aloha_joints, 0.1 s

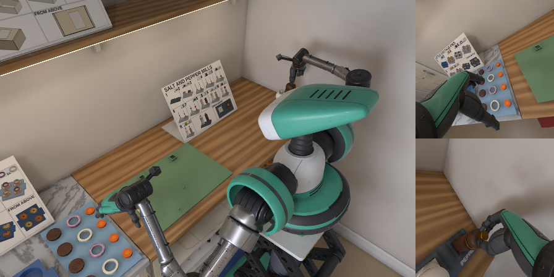R joints 5 105 -6 80 75 -64 59, 445 -685 186, -1 0 -100, 46 -89 0, 17, tips 16 31 124, 23 62 124, 6 64 125, -10 41 57, -21 41 52. L joints -3 55 55 126 63 -108 16, 342 480 239, 0 0 -100, -96 -26 0, 96, tips 15 12 123, 21 -106 124, 4 -106 125, -13 -107 122, -28 -104 102. Torso joints 266. Base. Camera -231 702 1037, 52 -55 -65, -73 -69 0
[-0.054, 0.955, 0.960, 2.206, 1.098, -1.885, 0.276, 1.00, 0.015, 0.012, 0.123, 0.021, -0.106, 0.124, 0.004, -0.106, 0.125, -0.013, -0.107, 0.122, -0.028, -0.104, 0.102, 0.086, 1.833, -0.110, 1.389, 1.304, -1.124, 1.032, 0.17, 0.016, 0.031, 0.124, 0.023, 0.062, 0.124, 0.006, 0.064, 0.125, -0.010, 0.041, 0.057, -0.021, 0.041, 0.052, 0.266, 0.000, 0.000, 0.000]

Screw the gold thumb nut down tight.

[-0.053, 0.955, 0.961, 2.204, 1.099, -1.885, 0.275, 1.00, 0.015, 0.012, 0.123, 0.021, -0.106, 0.124, 0.004, -0.106, 0.125, -0.013, -0.107, 0.122, -0.028, -0.104, 0.102, -0.292, 1.972, 0.135, 1.291, 1.361, -1.292, 1.447, 0.02, 0.016, 0.043, 0.121, 0.022, 0.057, 0.123, 0.006, 0.056, 0.122, -0.011, 0.042, 0.056, -0.021, 0.042, 0.051, 0.265, 0.000, 0.000, 0.000]
